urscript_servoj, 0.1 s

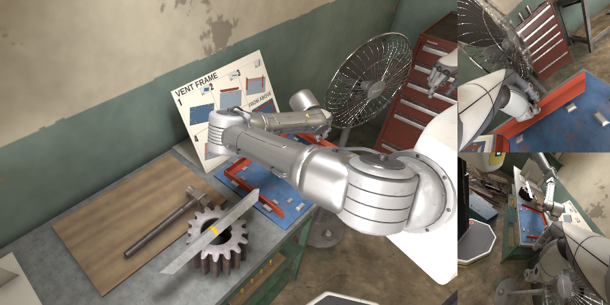R joints 107 128 -107 135 130 -63 -56, 346 -432 263, 0 0 -100, 31 95 0, 31, tips 13 18 134, 16 83 136, 7 47 80, -11 44 71. L joints 72 24 -89 99 54 -35 25, 551 -168 46, 2 -7 -100, -22 97 -7, 0, tips 17 -43 133, 26 -57 135, 7 -57 135, -11 -46 60. Torso joints 782. Base. Camera -77 603 834, 63 -38 -68, -52 -86 0
servoj([1.8703, 2.2360, -1.8670, 2.3537, 2.2775, -1.0976, -0.9741]) # right
rq_move(178) # right
set_thumb([0.013, 0.018, 0.134]) # right
set_index([0.016, 0.083, 0.136]) # right
set_middle([0.007, 0.047, 0.080]) # right
set_ring([-0.011, 0.044, 0.071]) # right
servoj([1.2522, 0.4104, -1.5543, 1.7235, 0.9434, -0.6177, 0.4448]) # left
rq_move(255) # left
set_thumb([0.017, -0.043, 0.133]) # left
set_index([0.026, -0.057, 0.135]) # left
set_middle([0.007, -0.057, 0.135]) # left
set_ring([-0.011, -0.046, 0.060]) # left
set_torso([0.782])
set_base([0.000, 0.000, 0.0000])

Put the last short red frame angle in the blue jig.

rq_move(177) # right
set_thumb([0.013, 0.017, 0.135]) # right
servoj([1.2342, 0.3991, -1.5604, 1.7012, 0.9307, -0.6069, 0.4358]) # left
rq_move(254) # left
set_thumb([0.018, -0.063, 0.125]) # left
set_index([0.023, -0.047, 0.131]) # left
set_middle([0.006, -0.047, 0.130]) # left
set_base([0.000, 0.000, -0.0001])
